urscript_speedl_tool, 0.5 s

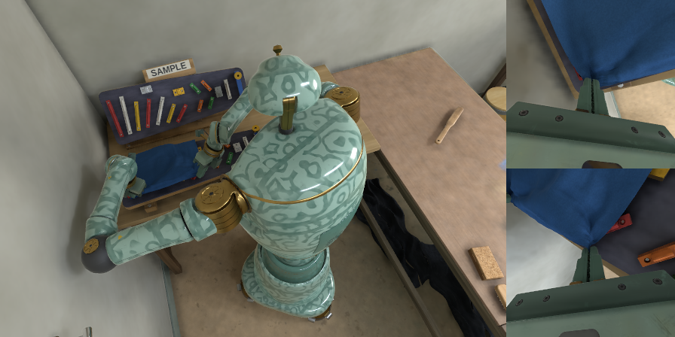R -248 1031 651, -46 86 -23, 49 46 74, 2. L -492 1028 570, -21 97 10, 93 24 -28, 1. Base. Camera 1120, -4 84 54, 100 5 0

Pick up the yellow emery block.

speedl(in_tool([-0.009, -0.014, 0.009, 0.00, -0.02, 0.01]), a=5) # right
rq_move(198) # right
speedl(in_tool([-0.019, 0.002, 0.003, -0.02, -0.02, 0.00]), a=5) # left
rq_move(198) # left
set_base([0.000, 0.000, 0.000])
